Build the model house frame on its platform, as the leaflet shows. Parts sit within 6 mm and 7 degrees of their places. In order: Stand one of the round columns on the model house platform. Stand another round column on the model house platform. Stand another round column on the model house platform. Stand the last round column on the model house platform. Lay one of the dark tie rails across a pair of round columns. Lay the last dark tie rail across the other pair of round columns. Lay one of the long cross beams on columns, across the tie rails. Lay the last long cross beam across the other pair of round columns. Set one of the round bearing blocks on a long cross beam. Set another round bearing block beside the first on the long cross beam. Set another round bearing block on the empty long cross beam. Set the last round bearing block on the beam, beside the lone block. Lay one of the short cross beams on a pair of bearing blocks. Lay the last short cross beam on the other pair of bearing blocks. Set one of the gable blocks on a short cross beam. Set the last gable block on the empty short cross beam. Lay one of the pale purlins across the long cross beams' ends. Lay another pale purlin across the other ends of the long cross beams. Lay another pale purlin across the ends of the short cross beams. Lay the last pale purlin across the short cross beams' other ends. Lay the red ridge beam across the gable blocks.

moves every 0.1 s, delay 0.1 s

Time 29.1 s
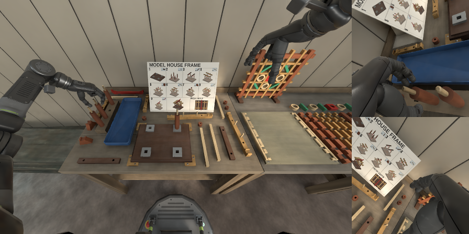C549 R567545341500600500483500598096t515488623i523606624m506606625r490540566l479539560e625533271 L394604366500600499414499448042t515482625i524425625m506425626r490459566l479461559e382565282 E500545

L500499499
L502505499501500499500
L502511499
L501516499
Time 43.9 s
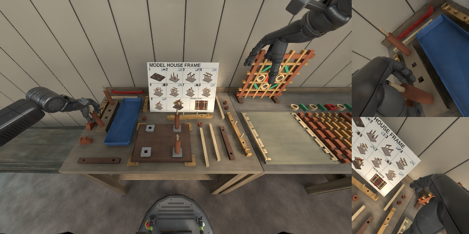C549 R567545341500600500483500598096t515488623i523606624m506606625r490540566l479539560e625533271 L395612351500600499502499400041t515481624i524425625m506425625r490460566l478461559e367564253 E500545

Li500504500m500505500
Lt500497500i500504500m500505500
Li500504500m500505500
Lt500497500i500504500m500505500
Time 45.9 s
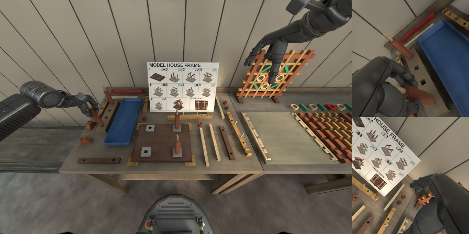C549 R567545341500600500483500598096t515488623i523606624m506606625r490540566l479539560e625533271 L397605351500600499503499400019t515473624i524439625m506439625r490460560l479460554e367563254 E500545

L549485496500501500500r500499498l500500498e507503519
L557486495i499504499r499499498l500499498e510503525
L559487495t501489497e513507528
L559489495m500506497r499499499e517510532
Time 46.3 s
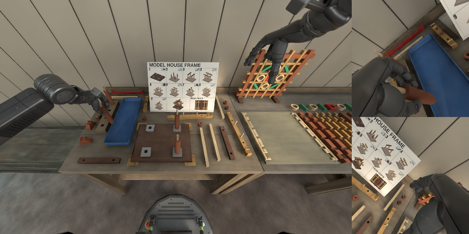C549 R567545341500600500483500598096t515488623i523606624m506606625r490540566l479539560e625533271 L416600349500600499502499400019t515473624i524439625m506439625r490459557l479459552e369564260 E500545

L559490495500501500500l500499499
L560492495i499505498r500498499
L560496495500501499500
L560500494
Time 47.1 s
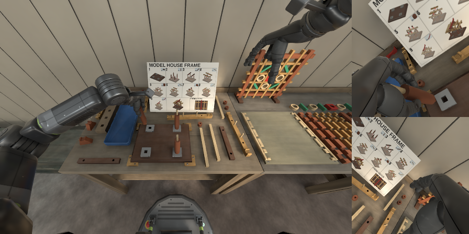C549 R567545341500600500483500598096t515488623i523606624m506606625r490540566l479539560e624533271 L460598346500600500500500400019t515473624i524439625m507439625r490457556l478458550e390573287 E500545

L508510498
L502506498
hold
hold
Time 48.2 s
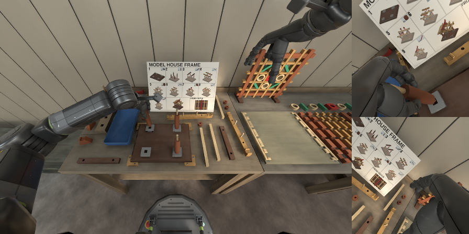C549 R567545341500600500483500598096t515488623i523606624m506606625r490540566l479539560e624533271 L464602345501600500500500400019t515473624i524439625m507439625r490457556l478458550e393575290 E500545

hold
hold
L500504500499499501500
L500509501498499502500
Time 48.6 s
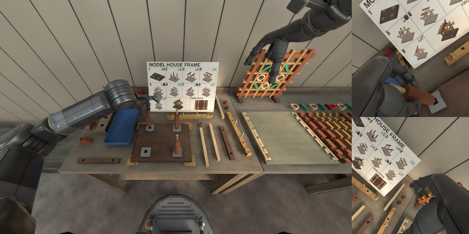C549 R567545341500600500483500598096t515488623i523606624m506606625r490540566l479539560e624533271 L464602345501600500500500400018t515472624i524439625m506439625r490457556l478458550e393574290 E500545

L500511500
L500509500
L499508499
L499509499
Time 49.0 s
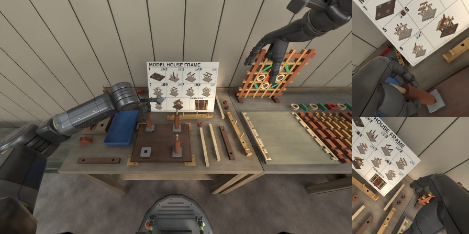C549 R567545341500600500483500598096t515488623i523606624m506606625r490540566l479539560e624533271 L464606346499600498501498400018t515472624i524439625m506439625r490457556l478458550e394576290 E500545

L499508499
L499506499t501489498
L499503499
hold
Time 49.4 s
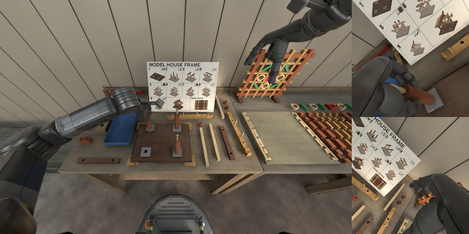C549 R567545341500600500483500598096t515488623i523606624m506606625r490540566l479539560e625533271 L464609346499600498501498400018t515473624i524439625m506439625r490457556l478458550e394578289 E500545

L500499499
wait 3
Lt500492498i499503499m500505498
Lt500497500i500501500m500502500
Lt500501500i500499500m500499500
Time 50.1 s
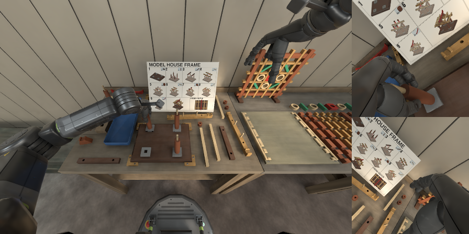C549 R567545341500600500483500598096t515488623i523606624m506606625r490540566l479539560e624533271 L464610346499600498501498400019t515473624i524439625m506439625r490457556l478458550e394578289 E500545

Lt500501500i500499500m500499500
Lt500502500i500498500m500498500
Lt500502500i500497500m500498500
Lt500505500i500493500m500493500r500501501l500501501
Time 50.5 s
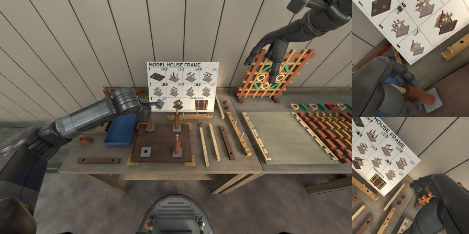C549 R567545341500600500483500598096t515488623i523606624m506606625r490540566l479539560e624533271 L464610346499600498501498400023t515475625i524437625m506437626r490457556l478458550e394578289 E500545

Lt500509500i500489500m500488500r500501502l501503503
Lt500506500r500502506l500501504
Lt500503500i499494500r500501504l500501503
Ll500500506
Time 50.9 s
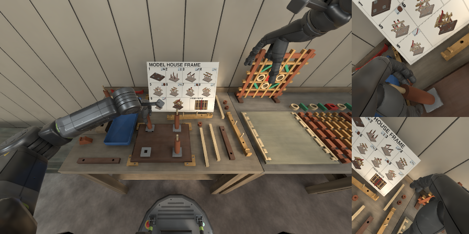C549 R567545341500600500483500598096t515488623i523606624m506606625r490540566l479539560e624533271 L464610346499600498501498400041t515482625i524426625m506426626r490459560l478460554e394578289 E500545

Lr500502503l501501504
L499497499r500502503l501500504
L499485499r500501503
L499470499l500500501
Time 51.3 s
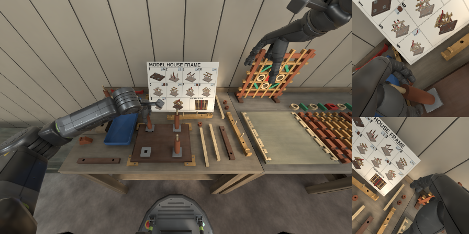C549 R567545341500600500483500598096t515488623i523606624m506606625r490540566l479539560e624533271 L464609346499600498501498400042t515482625i523425625m506425626r490461564l479461559e394578289 E500545

L497455499r500499501
L492448500r500499501
L483451501r500499501e492474502
L473461503r500500501
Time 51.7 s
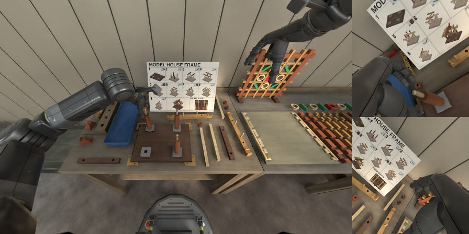C549 R567545341500600500483500598096t515488623i523606624m506606625r490540566l479539560e624533271 L462592346499600499500499400042t515482625i523425625m506425626r490460565l478461559e394571292 E500545

L461477508r500500501
L452490513
L449499522500499499500
L451501530
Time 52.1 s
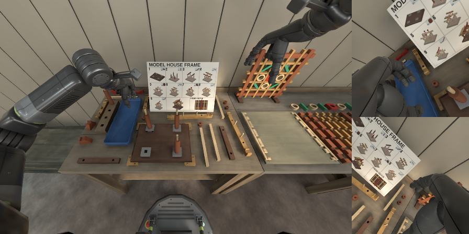C549 R567545341500600500483500598096t515488623i523606624m506606625r490540566l479539560e625533271 L447584350499600498501498400042t515482625i523425625m506425626r490460566l478461559e387565287 E500545

L457500537
L460499542501500500500
L464497544
L465497545
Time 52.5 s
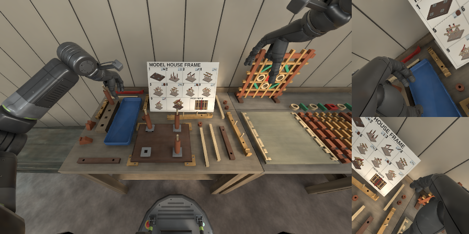C549 R567545341500600500483500598096t515488623i523606624m506606625r490540566l479539560e625533271 L430585365500600498501498400042t515482625i523425625m506425626r490460566l478461559e384565284 E500545

L463496544501499500500e511491513
L462496543
L459498539
L457502536
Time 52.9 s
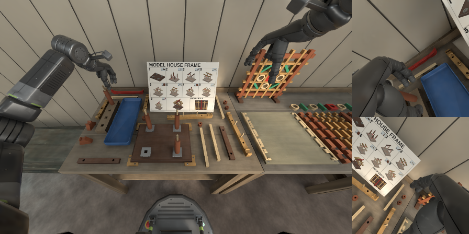C549 R567545341500600500483500598096t515488623i523606624m506606625r490540566l479539560e625533271 L415584382501600498502498400042t515482625i523425625m506425626r490460566l478461559e388562289 E500545

L455508530502500501500
L458516524
L465528516
L476538510501499500500
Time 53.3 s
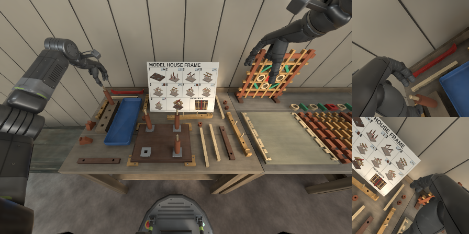C549 R567545340500600500483500598096t515488623i523606624m506606625r490540566l479539560e625533271 L398588394500600499502499400042t515482625i523425625m506425626r490460566l478461559e393560294 E500545

L488539504
L496532501
L500518499
hold
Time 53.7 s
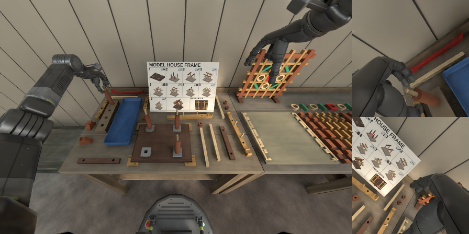C549 R567545340500600500483500598096t515488623i523606624m506606625r490540566l479539560e625533271 L393603396501600500503500400042t515482625i523425625m506425626r490460566l478461559e396564294 E500545

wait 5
L501498499
hold
hold
L501499499
hold
hold
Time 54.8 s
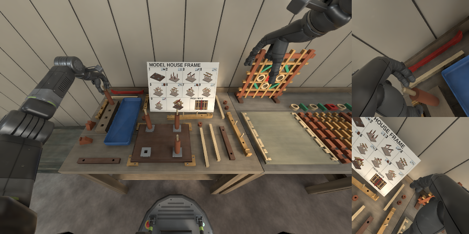C549 R567545340500600500483500598096t515488623i523606624m506606625r490540566l479539560e625533271 L394603396500600500503500400042t515482625i523425625m506425626r490460566l478461559e395565294 E500545

L500505499
L500512499500501501500
L500517499
L500517499
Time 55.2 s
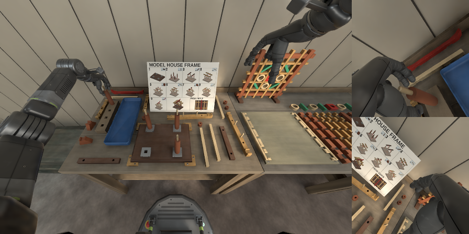C549 R567545340500600500483500598096t515488623i523606624m506606625r490540566l479539560e625533271 L394607396500600500502500400042t515482625i523425625m506425626r490460566l478461559e396566294 E500545

L500513499
L500509499
L500503499
hold
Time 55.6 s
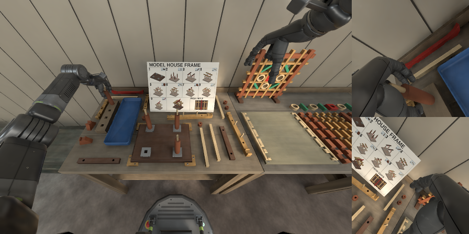C549 R567545340500600500483500598096t515488623i523606624m506606625r490540566l479539560e625533271 L394612396499600500502500400042t515482625i523425625m506425626r490460566l478461559e396569294 E500545

L500499499
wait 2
Lt500494500i500505500m500506500
hold
Lt500494500i500505500m500506500
Lt500495500i500505500m500506500
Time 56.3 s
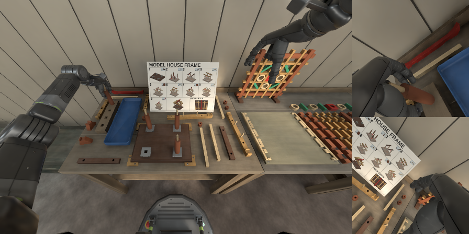C549 R567545340500600500483500598096t515488623i523606624m506606625r490540566l479539560e625533271 L393612396499600500502500400034t515478625i523428625m506429626r490460566l478461559e396569294 E500545

Lt500495500i500504500m500506500
Lt500495500i500505500m500506500
Lt500495500i500505500m500506500
Lt500499499i500505500m500501499
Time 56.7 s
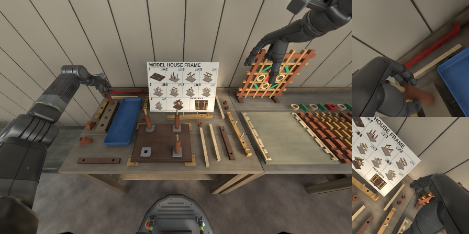C549 R567545340500600500483500598096t515488623i523606624m506606625r490540566l479539560e625533271 L393612396499600500502500400023t515473625i523434625m506436626r490460566l478461559e396569294 E500545

Li500505500
Lt500496499i500501500m500503499
Lt501490498i500501499m500505499r500500499l501500499
Lt501488498i499502499m500506499r500500497l501500497
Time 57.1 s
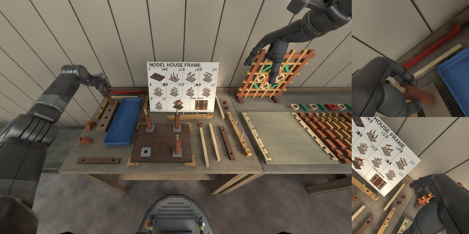C549 R567545340500600500483500598096t515488623i523606624m506606625r490540566l479539560e625533271 L393612396499600500502500400021t515473624i524438626m506437625r490460566l478461559e396569294 E500545

L500494499i499503499
L500486499i499504499m500506498r500500497l501500497
L502480497r500500497l501500498e495490499
L504480493500502500500r500500497l500500498
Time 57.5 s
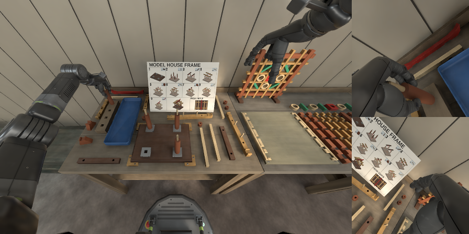C549 R567545340500600500483500598096t515488623i523606624m506606625r490540566l479539560e625533271 L393610396499600500502500400019t515471625i523436625m506438626r490460563l479461556e396569294 E500545

L511482484500506500500i500505498m500507497r500500497l500500498
L520484474500510499500t500489497r500500497l500500498
L527486464500514500500l500499498
L531487459500518500500t501487497i499505499m500508497r500499498l500499498
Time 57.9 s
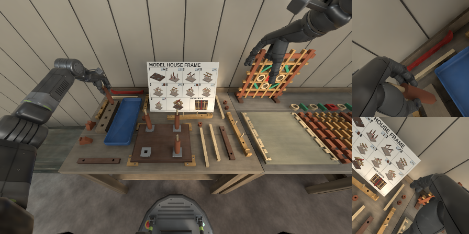C549 R567545340500600500483500598096t515488623i523606624m506606625r490540566l479539560e625533270 L397603391499600500495500400018t515471625i524437625m506438626r490460559l479461554e390567289 E500545

L532488459500520500500
L532489460499521499500l500499499
L530491462499520499500m499508497r499499499
L529492464499520499500
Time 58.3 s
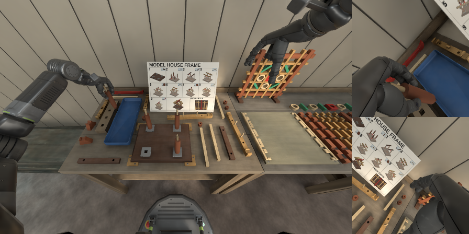C549 R567545341500600500483500598096t515488623i523606624m506606625r490540566l479539560e625533271 L410599376499600501470500404018t516471625i524437625m507438626r491459558l479460552e382569280 E500545

L528493465499520499500
L528493466500520499500r500499499l500499499
L528494467500520500500e493497490
L527495468500520500500
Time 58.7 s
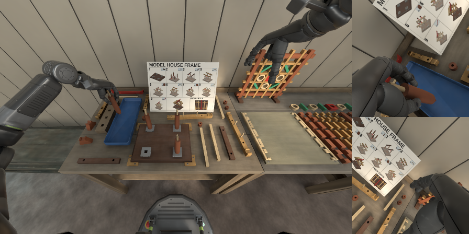C549 R567545341500600500483500598096t515488623i523606624m506606625r490540566l479539560e625533271 L421596362500600500446500416018t516471625i524437625m506438626r490459557l478459551e377569274 E500545

L527496469499521500500
L528498469499521499500
L528498469499520499500
L527500468500519500500
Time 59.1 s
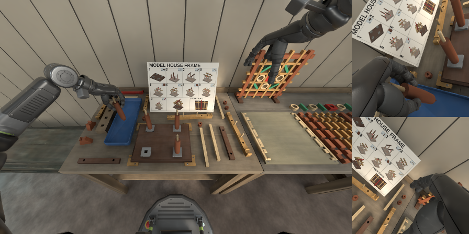C549 R567545341500600500483500598096t515488623i523606624m506606625r490540566l479539560e625533271 L431596350499600500425500434018t516471625i524437625m506438626r490458556l478458551e376569271 E500545

L527501467500520500500
L528501465500520500500
L529502465499520499500
L530502464499520499500
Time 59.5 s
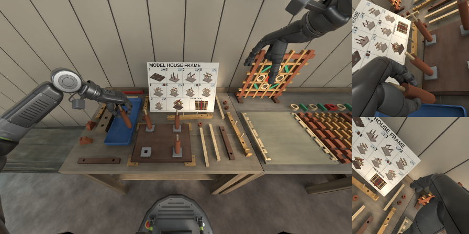C549 R567545341500600500483500598096t515488623i523606624m506606625r490540566l479539560e625533271 L442596337499600501410500456018t516471625i524437625m506438626r490458556l478458551e375571270 E500545

L532503462499520500500
L533503460500519500500
L533505459500518500500t499488496m500508496r500499500e504504505
L531506462500516499500
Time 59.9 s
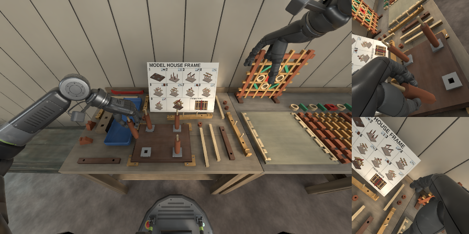C549 R567545341500600500483500598096t515488623i523606624m506606625r490540566l479539560e625533271 L454598323500600500402500482018t516471625i524437625m506438626r490458556l478458551e377573271 E500545

L524507470500512500500
L514510482499507500500
L506510492
hold
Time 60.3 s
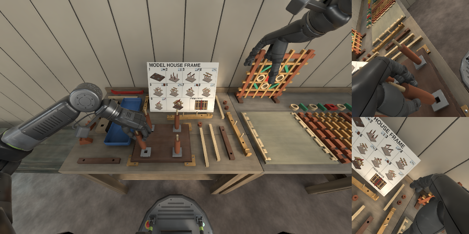C549 R567545341500600500483500598096t515488623i523606624m506606625r490540566l479539560e625533271 L464601311499600501400499499018t515471624i524437625m506438625r490457556l478458551e378575273 E500545

hold
L500499499
hold
L499500499
L498504499
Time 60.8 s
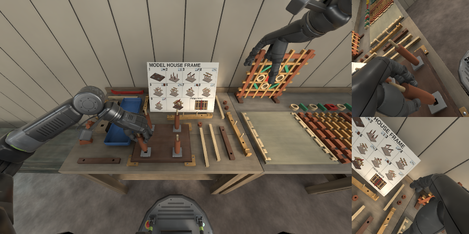C549 R567545341500600500483500598096t515488623i523606624m506606625r490540566l479539560e625533271 L465602311500600500400500499018t515471624i524438625m506438625r490457556l478458551e379576273 E500545

L498509499501501499500
L498511499
L499509499
L500508500
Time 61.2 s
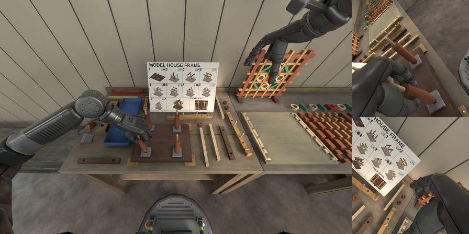C549 R567545341500600500483500598096t515488623i523606624m506606625r490540566l479539560e625533271 L464606310501600500400501500018t515471624i524438625m506438625r490457556l478458551e378577271 E500545

L500508500t501488497
L500508499
L500507499
hold
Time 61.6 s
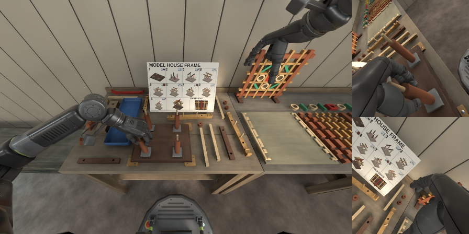C549 R567545341500600500483500598096t515488623i523606624m506606625r490540566l479539560e625533271 L464609310501600500400501500018t515471624i524438625m506439625r490457556l478458551e378578270 E500545

hold
hold
R500510497500496500500t500503501i500494501m500497500 Lt500491498i499503499m500506498
R500521495500492500500t500508501i500489501m500492500 Lt500497499i500501499m500502499
R500533493500487500500t500512501i501486501m500488500 L500499499t500501500i500499500m500499500
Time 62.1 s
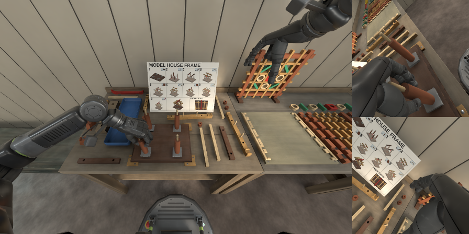C549 R567546341500600500481500598096t515488623i523604625m506606625r490540566l479539560e625534271 L464610311501600501400501500018t515471624i524437625m506439625r490457556l478458551e378578270 E500545

R500538493500484500500t500512500i501488500m500488500 Lt500501500i500499500m500499500
R500541492500481500500t500511500i500489500m500488500 Lt500501500i500498500m500498500
R500538492500481500500t500512500i500489500m500488500 Lt500502500i500497500m500498500
R500536493500481500500t500514500i500488500m500488500 Lt500505500i500494500m500493500r500501501l500501501
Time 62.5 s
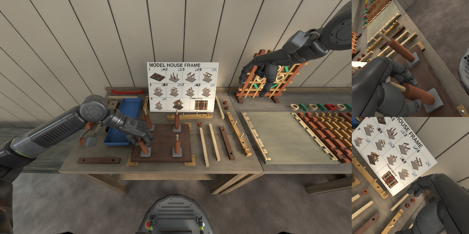C549 R567560338500600500462500592071t515503624i524587626m506591625r490540566l479539560e629541265 L464610311501600501400501500022t515473625i524436625m507437625r490457556l478458551e378578270 E500545

R500534493500481500500t500512500i500488500m500488500 Lt500509500i500490500m500489500r500502504
R500533494500480501500t500511500i500495500m500488500 Lt500507500r500501504l501502505
R500532494500480501500t500508500i500495500m500495500 Lr500501507l501501504
R500532494500481500500t500502500m500495500 Ll501501506
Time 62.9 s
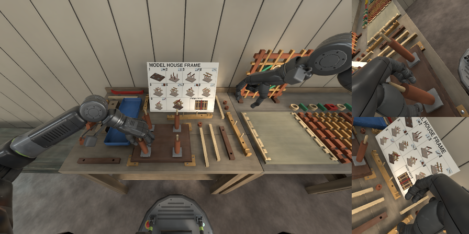C549 R567574336500600500439500579042t515518624i524574626m506576625r490540566l479539560e632547261 L464610311501600501400501500039t515481625i524426625m507426625r490459559l478459553e378578270 E500545

R500531494500481500500i500499500m500499500e503506494 Lr500501505
R500531494500480500500t500506499i499496499m500495499r500500499l500500499 Lr500500502l500501503
R500530494500480500500t500502500i500499500m500499500r500500499l500500499 L499497500r500500501
R499531494500481500500t500505499i500497499m500497499 L499485500l500500501
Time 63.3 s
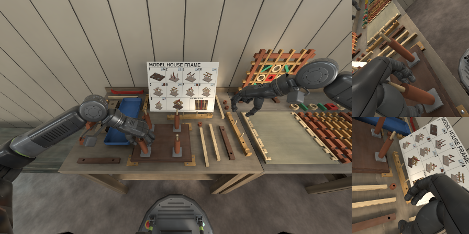C549 R568587333500600500420500560035t515521624i524571625m506571625r490540566l479539560e632550259 L464610310501600501400501500042t515482625i524425625m507425625r490460565l479461558e378578270 E500545

R499532494501481500500t500499500i500501500m500501500r500500501l500500501 L499471500500498500500
R500533494501481500500i500501500r500500501l500500501 L500455499500493500500
R500534493500480500500 L499447500500487500500
R500536493500480500500 L496444500500482500500
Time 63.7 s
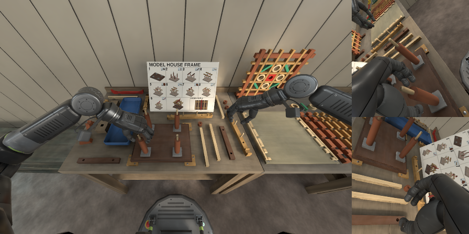C549 R568600331500600500407500537031t515524624i523570625m506570625r490540566l478539560e632554260 L464600311501600501400501497042t515482625i524425625m507425625r490460566l479461559e378575272 E500545

R499538493500480500500 L492449501500480500500
R499541493500481500500 L486459501500482500500e492476496
R499542494500482499500 L480472501499484500500
R500538496500487499500 L472487500499484500500
